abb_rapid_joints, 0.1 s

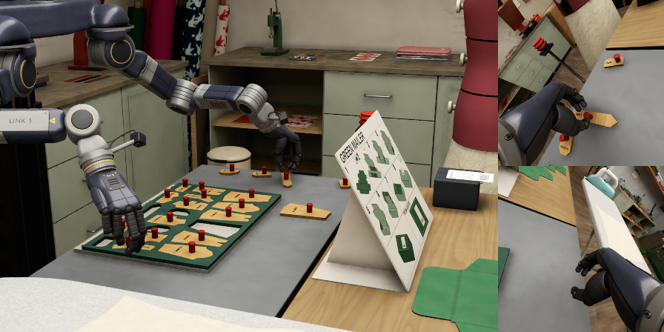R joints 81 78 -97 111 42 -71 67, 462 -378 112, 0 0 -100, 87 -50 0, 30, tips 15 24 124, 24 69 125, 6 69 125, -10 40 66, -22 39 60. L joints 62 57 -83 88 20 -88 80, 525 399 47, 0 0 -100, -53 -85 0, 21, tips 15 -30 125, 24 -66 125, 6 -65 125, -10 -40 66, -22 -39 60. Torso joints 549. Base. Camera 1099 -1389 612, -35 89 -29, 93 36 -1
T_ROB_R: MoveAbsJ [81.2,77.6,-97.2,110.6,42.3,-70.8,66.9], vmax, fine, tool0;
T_ROB_R: g_MoveTo 30.3;
T_ROB_R: Set_thumb [15.2,23.7,124.0];
T_ROB_R: Set_index [23.7,69.1,125.4];
T_ROB_R: Set_middle [6.2,68.8,125.3];
T_ROB_R: Set_ring [-10.0,40.1,65.6];
T_ROB_R: Set_little [-21.6,39.3,59.6];
T_ROB_L: MoveAbsJ [61.9,56.5,-83.1,87.5,19.7,-87.6,79.8], vmax, fine, tool0;
T_ROB_L: g_MoveTo 20.8;
T_ROB_L: Set_thumb [14.9,-29.6,124.6];
T_ROB_L: Set_index [23.8,-66.0,125.0];
T_ROB_L: Set_middle [5.9,-64.7,125.4];
T_ROB_L: Set_ring [-9.9,-39.9,65.8];
T_ROB_L: Set_little [-21.5,-39.1,59.6];
Set_torso [548.5];
Set_base [0.0,0.0,0.0];

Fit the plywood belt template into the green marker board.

T_ROB_R: g_MoveTo 30.4;
T_ROB_R: Set_thumb [15.3,23.8,124.1];
T_ROB_R: Set_index [23.7,69.0,125.4];
T_ROB_R: Set_middle [6.1,68.9,125.3];
T_ROB_R: Set_ring [-10.0,40.0,65.3];
T_ROB_R: Set_little [-21.4,39.3,59.7];
T_ROB_L: MoveAbsJ [62.1,55.1,-84.1,86.7,18.3,-86.2,80.2], vmax, fine, tool0;
T_ROB_L: g_MoveTo 12.9;
T_ROB_L: Set_thumb [14.9,-33.1,124.6];
T_ROB_L: Set_index [23.8,-62.0,125.0];
T_ROB_L: Set_middle [5.9,-59.7,125.4];
T_ROB_L: Set_little [-21.2,-39.2,59.1];
